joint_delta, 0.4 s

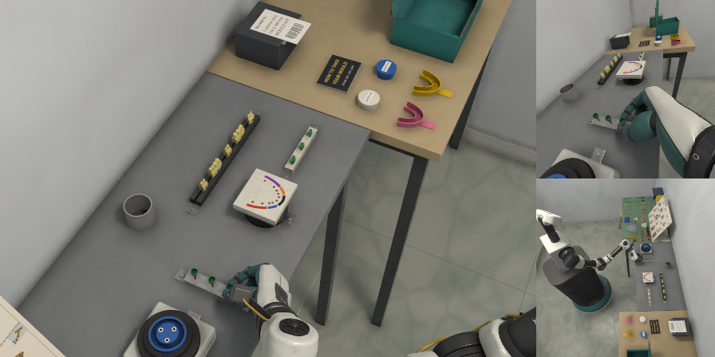R joints 36 -2 78 -59 -93 132, 574 -379 40, 60 -44 -67, -59 -81 1, 0, tips 15 35 124, 16 57 125, 6 44 69, -10 40 61, -21 40 56. Torso joints 277. Base. Camera 610 202 1087, -10 -60 -79, -99 16 0

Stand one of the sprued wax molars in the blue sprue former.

R509499510498490484499t502511496i502489496m500500496r500501496l500500497 B500500500
